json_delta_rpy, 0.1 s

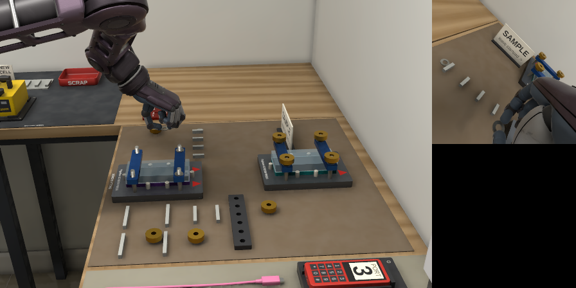R 479 -79 66, 0 0 -100, 94 -35 0, 4, tips 15 26 91, 16 48 92, 6 37 56, -9 35 50, -18 34 45. Base. Camera 190 -968 537, 36 80 -48, 91 -42 -2

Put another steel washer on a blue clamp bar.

{"arm": {"position": {"x": -15.6, "y": -7.6, "z": 0.9}, "rotation": {"roll": -0.4, "pitch": 0.2, "yaw": 1.5}, "grip": 0.00}}
